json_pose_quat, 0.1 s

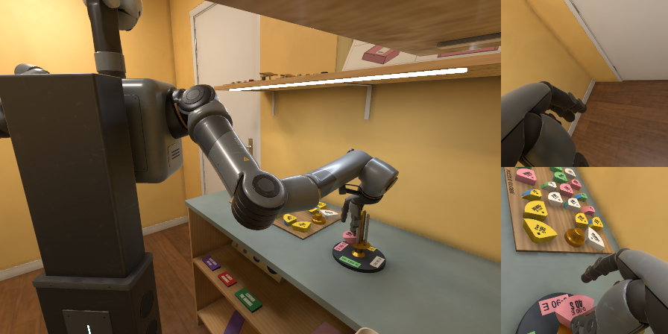R 149 -653 113, -2 3 -100, 100 -3 -2, 75, tips 17 36 123, 29 101 124, 6 153 101, -18 103 121. L 416 443 408, 0 -1 -100, -100 -1 0, 96, tips 17 13 122, 29 -106 123, 6 -107 125, -18 -107 121. Base. Camera -580 -383 495, 97 6 -25, 6 -100 -1
{"right": {"position": [0.149, -0.653, 0.113], "rotation": [0.016, -0.719, -0.695, -0.002], "gripper": 0.075, "thumb": [0.017, 0.036, 0.123], "index": [0.029, 0.101, 0.124], "middle": [0.006, 0.153, 0.101], "ring": [-0.018, 0.103, 0.121]}, "left": {"position": [0.416, 0.443, 0.408], "rotation": [0.005, 0.710, -0.704, 0.003], "gripper": 0.096, "thumb": [0.017, 0.013, 0.122], "index": [0.029, -0.106, 0.123], "middle": [0.006, -0.107, 0.125], "ring": [-0.018, -0.107, 0.121]}, "base": [0.000, 0.000, 0.000]}

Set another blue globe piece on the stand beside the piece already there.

{"right": {"position": [0.149, -0.652, 0.144], "index": [0.029, 0.101, 0.125], "ring": [-0.018, 0.103, 0.120]}, "left": {"position": [0.416, 0.444, 0.407]}}
